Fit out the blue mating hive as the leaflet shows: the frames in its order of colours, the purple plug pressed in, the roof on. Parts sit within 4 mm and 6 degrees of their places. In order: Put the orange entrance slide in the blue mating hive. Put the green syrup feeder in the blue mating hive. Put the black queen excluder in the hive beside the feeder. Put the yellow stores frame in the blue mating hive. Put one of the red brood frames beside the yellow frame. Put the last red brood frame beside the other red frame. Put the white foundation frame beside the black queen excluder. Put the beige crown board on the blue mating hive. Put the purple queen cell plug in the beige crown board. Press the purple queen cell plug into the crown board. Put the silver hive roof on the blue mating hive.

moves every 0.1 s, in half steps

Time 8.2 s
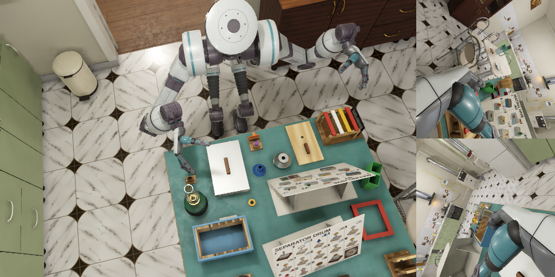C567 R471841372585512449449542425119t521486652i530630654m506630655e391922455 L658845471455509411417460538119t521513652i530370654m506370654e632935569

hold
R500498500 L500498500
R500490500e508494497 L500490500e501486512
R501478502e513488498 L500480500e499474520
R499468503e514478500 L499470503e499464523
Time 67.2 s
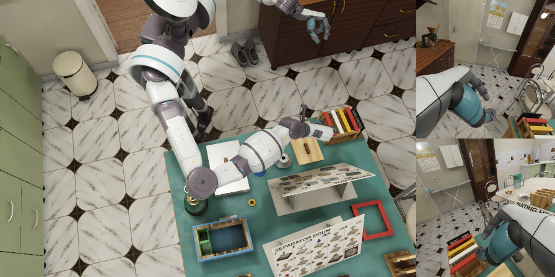C567 R617846409538575554583498445004t530536653i530579655m508543595e476798330 L623832523530572437409503459006t529464654i530419655m507457595e517816640

R596532531486470505500e597474543
R596536531486468505500
R595534532485466503500
R593532531482466502500
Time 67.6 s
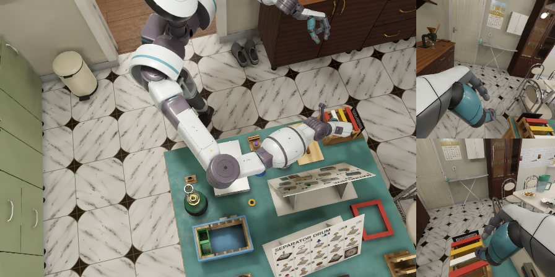C567 R638854416520583553595497469004t530536653i530579655m508543595e497793340 L623832523530572437409503459006t529464654i530419655m507457595e517816640

R592534532481466501500
R593534534483468500500
R595536532483468500500
R595536532483468500500
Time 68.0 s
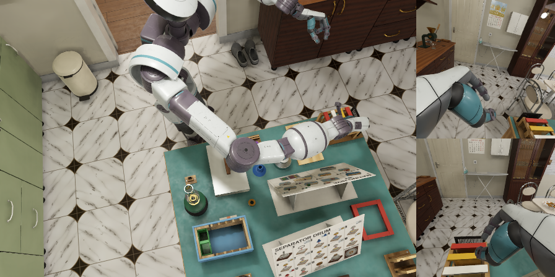C567 R654860421509588547599495490004t530536653i530579655m508543595e516794357 L623832524530572437409502459006t529464654i530419655m507457595e517816640

R595536532483468497500
R593536534485470496500
R582534531487476495500
R568528526488482496500
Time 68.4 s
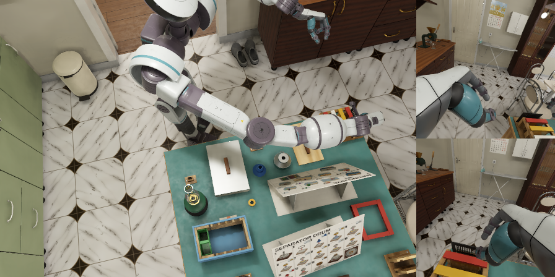C567 R672867428501592539599494512004t530536653i530579655m508543595e534803383 L623832523530572437409502459006t529464654i530419655m507457595e517816640

R551522518491488497500
R535516512493492497500
R516512506
R506506501
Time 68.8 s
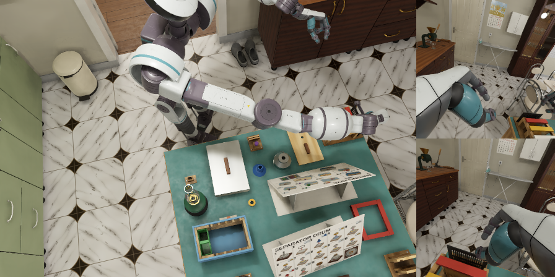C567 R679870431499593535598494519004t530536653i530579655m508543595e543803404 L623832524530572437409502459006t529464654i530419655m507457595e517816640

hold
hold
hold
Rt499504500i500497500
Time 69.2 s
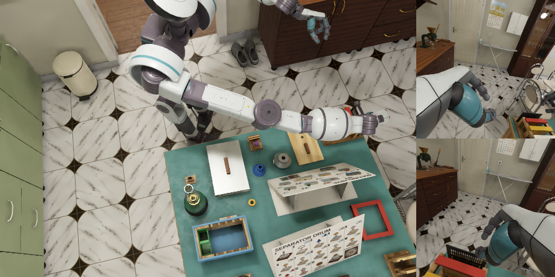C567 R679870430500594535598494519004t530537653i530579655m508543595e542803404 L623832523530572437409502459006t529464654i530419655m507457595e517816640

hold
hold
hold
hold
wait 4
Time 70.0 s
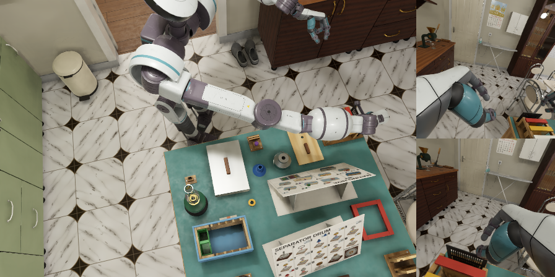C567 R679870430500594535598494519000t529540653i530576655m508543595e542803404 L623832524530572437409502459006t529464654i530419655m507457595e517816640

R497508507
R496518515
R494534526499498498500
R494542533
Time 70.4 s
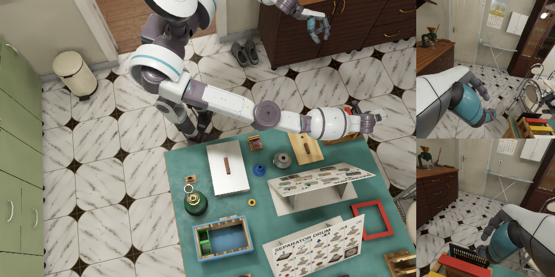C567 R678874433500594535598493519000t529540653i530576655m508543595e542805404 L623832523530572437409502459006t529464654i530419655m507457595e517816640

R493548536
R493546536501500497500
R494544523
R498540508499500498500
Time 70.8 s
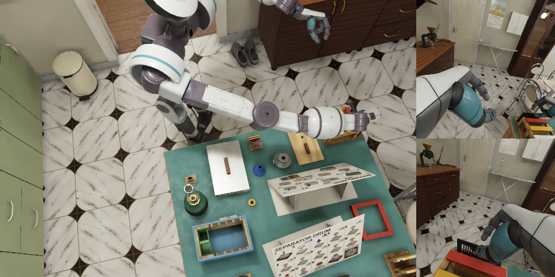C567 R677883440501594535598492520000t529540653i530576655m508543595e541811406 L623832524530572437409502459006t529464654i530419655m507457595e517816640

R503530501
R504526502
hold
hold
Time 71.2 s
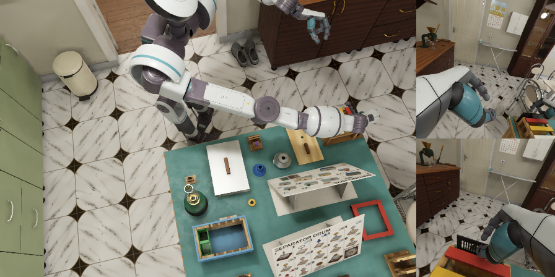C567 R678888440501594535598492520000t529540653i530576655m508543595e543812414 L623832524530572437409502459006t529464654i530419655m507457595e517816640

R501500497
hold
hold
Rt501514498i500487497
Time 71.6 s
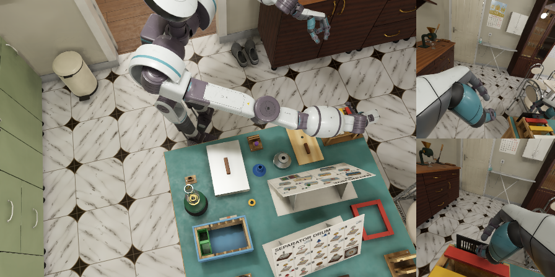C567 R678888440501594534598492520000t529541653i530576655m508543595e543812414 L623832523530572437409502459006t529464654i530419655m507457595e517816640

Rt501517498
Rt501511499i500489497
Rt500506499i500491497
R500500500t500507497i500485494
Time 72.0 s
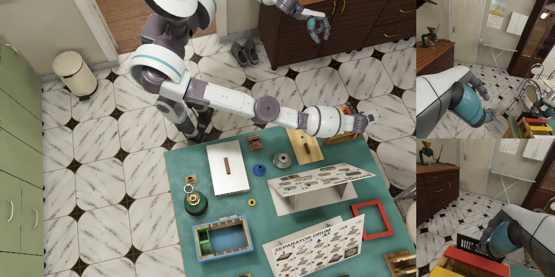C567 R678888440501594534598492520000t530549654i530568654m508543595e543812414 L623832523530572437409502459006t529464654i530419655m507457595e517816640

Rt500509496i499483493
Rt501511494i499483492
Rt502514493i498483492
Rt503517492i499483492
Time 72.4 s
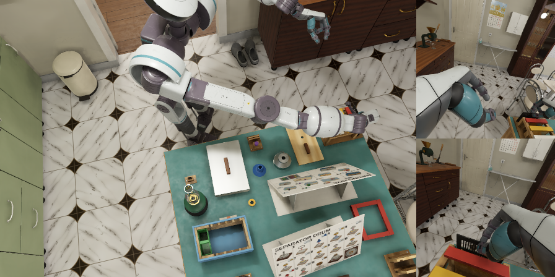C567 R678888440501594534598492520000t530547652i530565653m508543595e543812414 L623832524530572437409502459006t529464654i530419655m507457595e517816640

hold
hold
R500490500
R500478500
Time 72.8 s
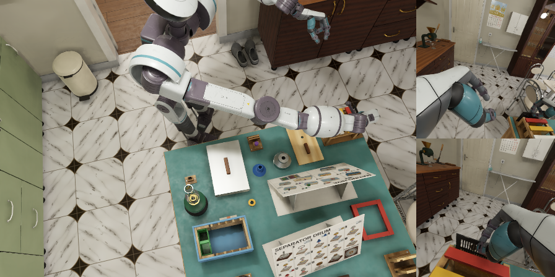C567 R678887440501594534598492520000t531547652i531565653m508543595e542812414 L623832524530572437409502459006t529464654i530419655m507457595e517816640

R500466500e494484456
R498460501e494478456
R497448499
R500434500
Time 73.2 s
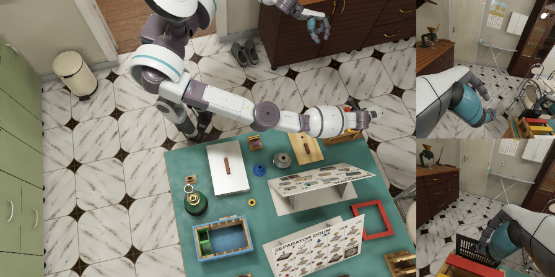C567 R678880440501594534598492519000t531547652i531565653m508543595e541808405 L623832523530572437409502459006t529464654i530419655m507457595e517816640

R500426500
R500428500
R498430501
R500434500
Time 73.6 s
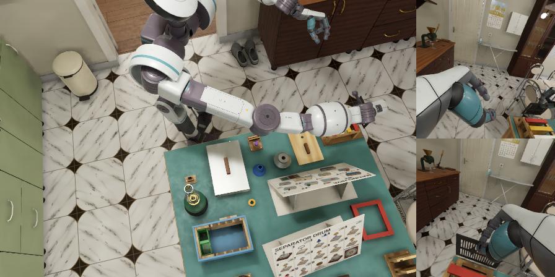C567 R678865440501594534598492519000t531547652i531565653m508543595e540801397 L623832524530572437409502459006t529464654i530419655m507457595e517816640

R500446500e499468481
R500464500e501476487
R500482500e500486493
hold
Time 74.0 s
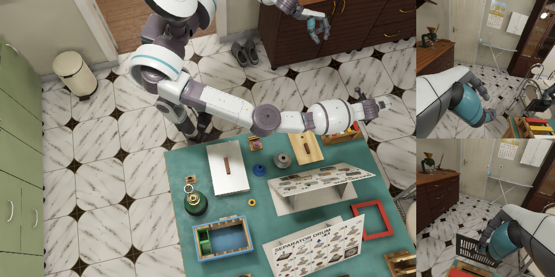C567 R678857440501594534598492519000t531547652i531565653m508543595e540796394 L623832524530572437409502459006t529464654i530419655m507457595e517816640

hold
hold
R500498500
hold
hold
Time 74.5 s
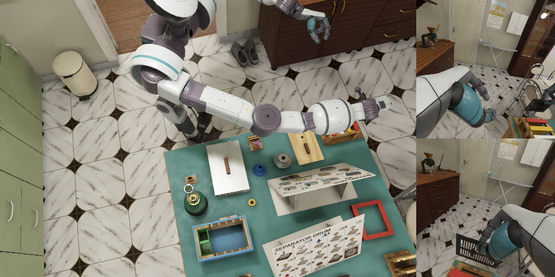C567 R678857440501594534598492519000t531547652i531565653m508543595e540796394 L623832524530572437409502459006t529464654i530419655m507457595e517816640

R500498500
hold
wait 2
R489492502
R479484505
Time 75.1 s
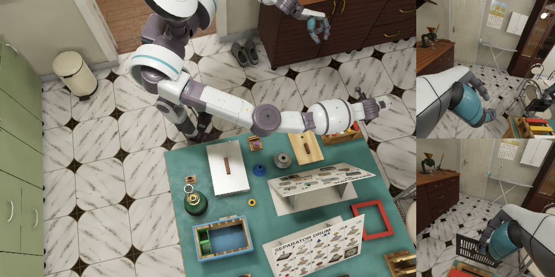C567 R677856440501594534598492519000t531547652i531565653m508543595e540796393 L623832524530572437409502459006t529464654i530419655m507457595e517816640

R464468508
R448458509
R426450505e456458407
R410448496e445450397
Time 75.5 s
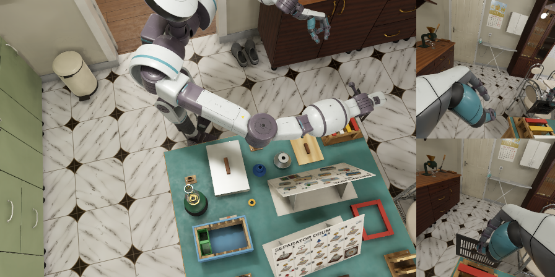C567 R670850442502594534598491519000t531547652i531565653m508543595e533790378 L623832524530572437409502459006t529464654i530419655m507457595e517816640

R398450485e436452396
R394456475e431460402
R393462467e424466406
R395468460e422470413
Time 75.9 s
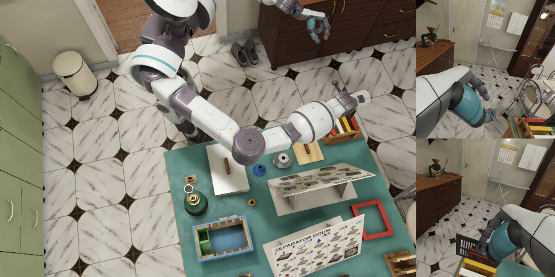C567 R647840437503594533598491519000t531547652i531565653m508543595e519781358 L623832524530572437409502459006t529464654i530419655m507457595e517816640

R396476454e418478418
R396480450e415484425
R398482446e410486428
R399484443e408488432
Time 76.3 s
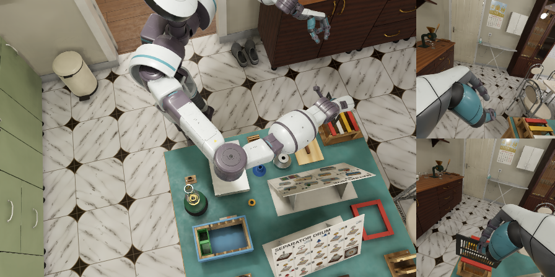C567 R626835428503594533598490519000t531547652i531565653m508543595e501776342 L623832524530571437409502459006t529464654i530419655m507457595e517816640

R399490440e407494438
R401492437e402494441
R405490434499500503500
R403496435
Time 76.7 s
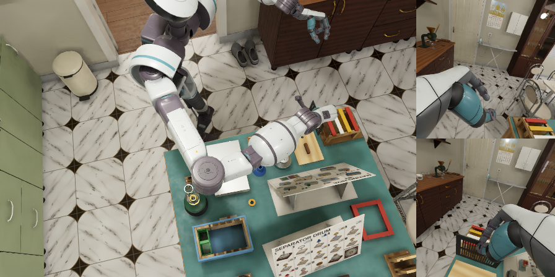C567 R608833417503594534598491519000t531547652i531565653m508543595e481775330 L623832523530572437409502459006t529464654i530419655m507457595e517816640

R405496434
R405498432e390500463
R407500428e389498469
R409500426e387500473
